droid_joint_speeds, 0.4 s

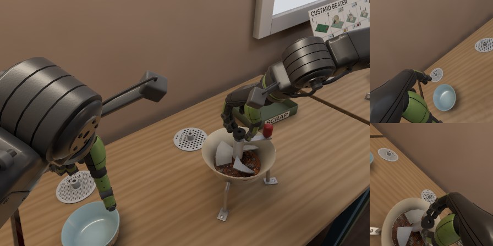R joints 127 45 -113 116 -99 65 -113, 478 -145 200, 0 0 -100, 99 13 0, 31, tips 17 25 124, 23 71 126, 5 70 126, -10 43 57, -22 41 52. L joints 107 46 -72 111 78 -98 62, 470 173 281, 0 0 -100, -100 0 0, 96, tips 15 12 123, 23 -106 124, 6 -106 125, -10 -40 66, -21 -39 60. Torso joints 284. Base. Camera 161 184 590, 67 -39 -62, -55 -83 -7

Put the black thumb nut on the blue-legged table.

[0.11, -0.71, -0.15, -0.31, 0.26, 0.93, 1.86, 0.67, -0.001, -0.001, 0.003, 0.000, 0.000, 0.000, 0.003, -0.001, 0.000, 0.000, -0.001, 0.007, -0.002, -0.001, 0.011, 0.01, 0.00, 0.00, -0.01, 0.01, -0.01, 0.00, 0.00, 0.000, 0.000, 0.000, 0.000, 0.000, 0.000, 0.000, 0.000, 0.000, 0.000, 0.000, 0.000, 0.000, 0.000, 0.000, -0.003, 0.000, 0.000, 0.000]
